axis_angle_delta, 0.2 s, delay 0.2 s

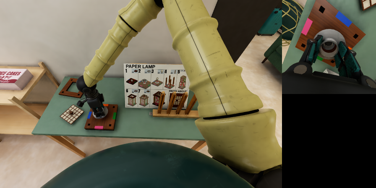R 567 123 89, -1 0 -100, 100 1 -1, 45. Base. Head -15 52. Camera 123 -19 745, 60 -16 -78, -25 -97 0

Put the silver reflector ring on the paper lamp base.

position: -0.2 -0.1 -0.8; gripper: 3.6
